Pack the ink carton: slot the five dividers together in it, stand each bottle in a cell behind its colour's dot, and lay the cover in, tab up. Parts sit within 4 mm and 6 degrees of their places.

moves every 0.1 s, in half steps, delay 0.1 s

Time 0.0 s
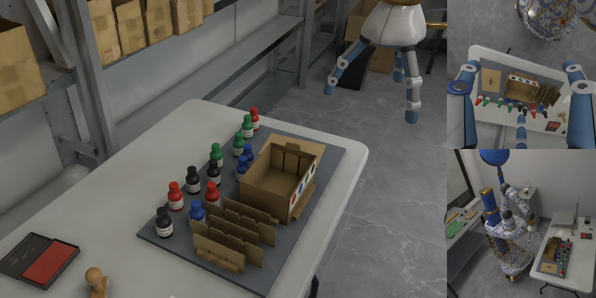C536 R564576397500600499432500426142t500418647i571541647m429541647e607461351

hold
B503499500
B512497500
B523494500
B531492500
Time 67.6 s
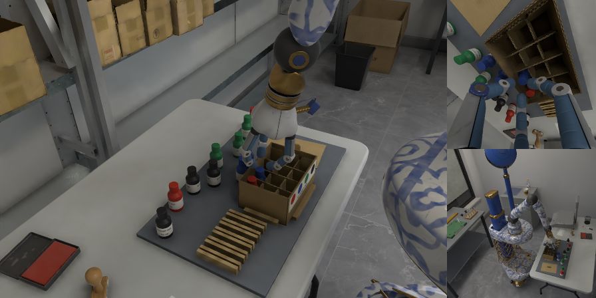C536 R517618407483598513499513401024t500479646i517510646m482510646e555482384

R435500519516480490500
R415506528520478491500
R415510528520478491500i501500500e444542470
R426510522520480491500e448540468
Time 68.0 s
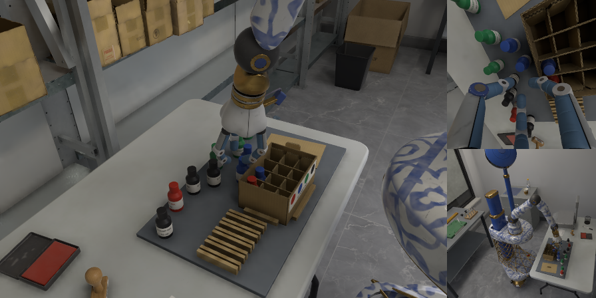C536 R500619413488597523517525405028t500478647i519511646m481511647e545488379

R447508515515484492500
R470506510511490495500
R485502504
R496502501
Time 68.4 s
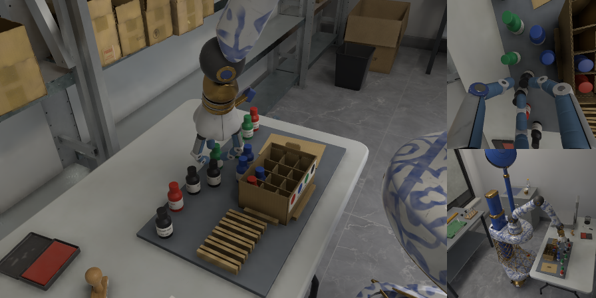C536 R492620415491595530526531409028t500478647i519511646m481511647e540493376

hold
hold
hold
R502514500
R502530500t500503500i498499500m502499500
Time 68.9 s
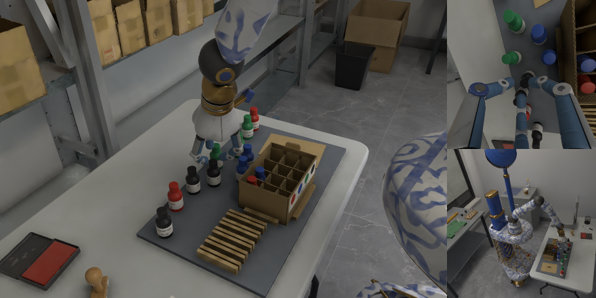C536 R492620415490595530526532409028t500478647i519511646m481511647e539494376

R500530500t500503499i496498499m504498499
R500522500t500502500i499499500m502499500
R502512500t500503499i497498499m504498499
Rt500500501i500500501m499500500
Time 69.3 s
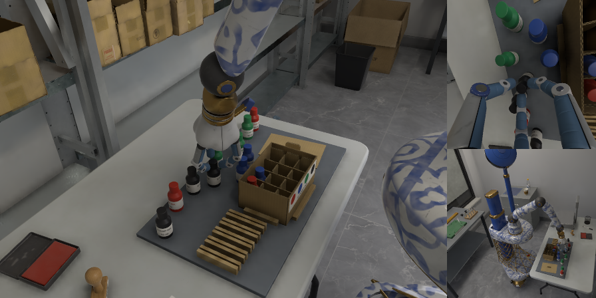C536 R492626415490595530526532409023t500480646i517510646m483510646e536498376

Rm499501500
Rt500502501i499500501m501499501
Rt500506500i496498500m504498501
Ri495497499m504498500
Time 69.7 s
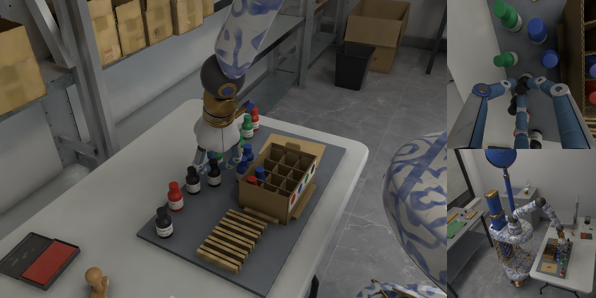C536 R492626415490595530526532409019t500483647i516509647m484509647e536498375

Rt500503499m503498499
Rt500506497i492496496m508495496
Rt500510494i488493493m513493492
R500496500t500511494i487492492m514492491
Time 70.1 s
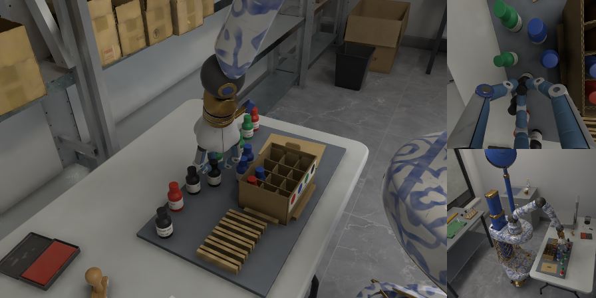C536 R492626415490595530526532409015t500486646i514508646m486508647e536498375

R500480500
R500462500t500509496i487493493m513492493
R504448503
R512438504
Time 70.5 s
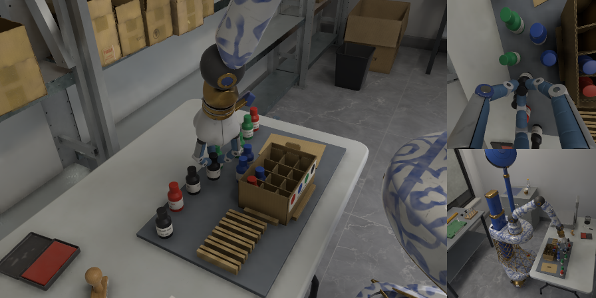C536 R493619416490595530526532409014t500486646i514508646m486508646e540492376

R531438507498502500500
R551442511496504497500
R567456514494504497500
R578472517494504497500
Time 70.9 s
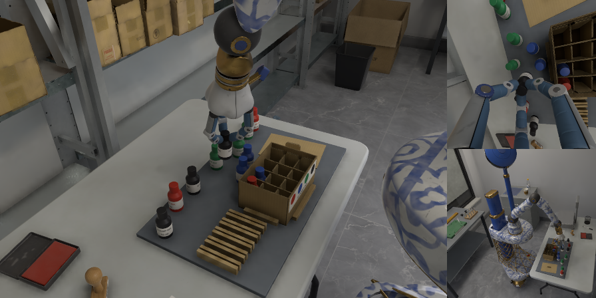C536 R503607418491596528524530407014t500486646i513508646m486508646e551481378

R582486518494504497500
R578496517496506499500
R569502514496506497500
R557504512496504497500
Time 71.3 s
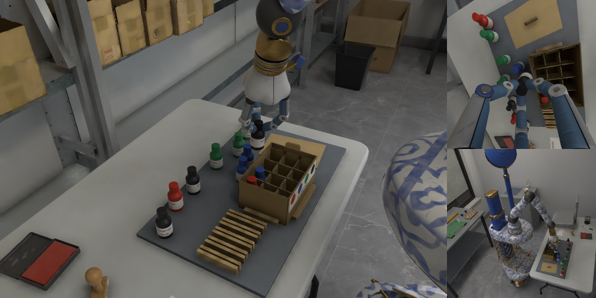C536 R520605421493596525521526406014t500486646i513508646m486508646e560476381

R537504509496502497500
R521502505496502497500
R512502502
hold
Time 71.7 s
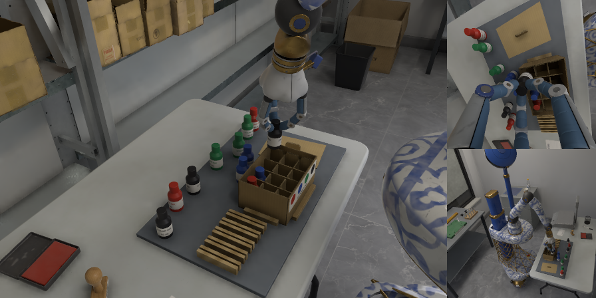C536 R526606422494597523520524405014t500486646i513508646m486508646e563475383

hold
hold
R500512502498500500500
R500524502496500501500
R500534502
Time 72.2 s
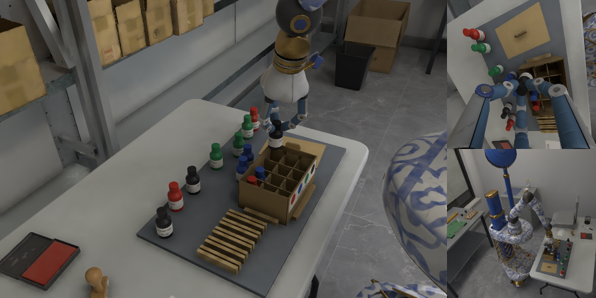C536 R526608422495597522520523405014t500486646i513508646m486508646e562477385

R500538500
R500546500502500500500
R500550500
R501546496506500501500
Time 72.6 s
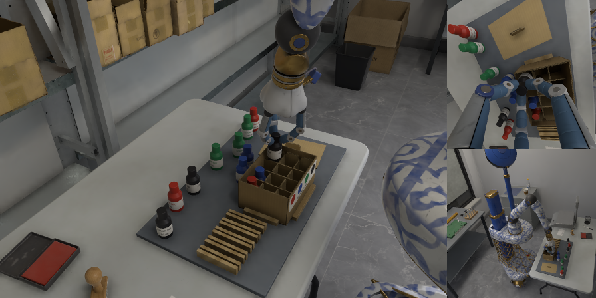C536 R526616422494597522519522405014t500486646i513508646m486508646e556481386

R503536494510500503500
R501524494510500503500
R500516498t500507497i490495495m511495495
R500508498t500502499i496498498m504498498
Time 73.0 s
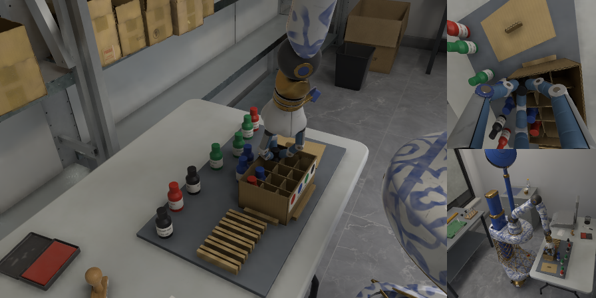C536 R526624422492596527519528406014t500486646i513508646m486508646e545488379

R503504496t500499500i501501500m500501500
Rm499501500
Rt500499499i502502500m498502500
Rt500498500i503503501m498503501
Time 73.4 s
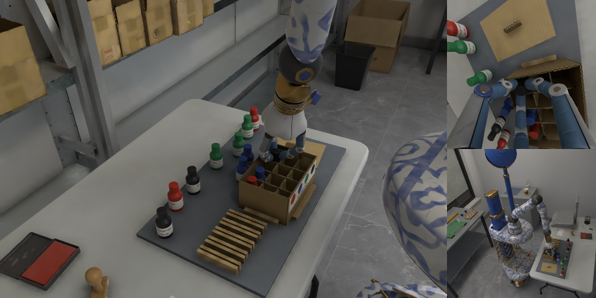C536 R526625421492596528519529406016t500484647i514507645m485507646e543489377

Rt500497500i504504502m497504501
Rt500497500i505504502m496504501
Rt500497500i506505502m496505501
Ri506506502m496505501
